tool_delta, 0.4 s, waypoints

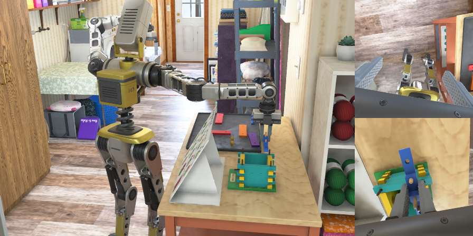R 352 630 1490, -1 100 1, 99 1 -16, 17. L -185 393 2276, 0 100 0, 85 0 -52, 110. Base. Camera 797, -1 34 94, 100 3 0

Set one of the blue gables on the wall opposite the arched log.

R437517500499499503483 L500500500 B500500500
